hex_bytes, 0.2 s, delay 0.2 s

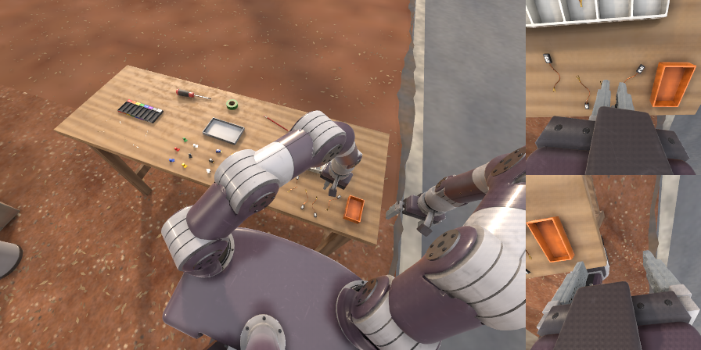R 484 719 242, 0 100 0, 93 0 -36, 94. L 259 762 389, 2 100 3, 83 1 -55, 14. Camera 836, 0 86 50, 100 0 0

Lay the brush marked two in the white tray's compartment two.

80080080080080080000074B88C8047FC7DE851D5C
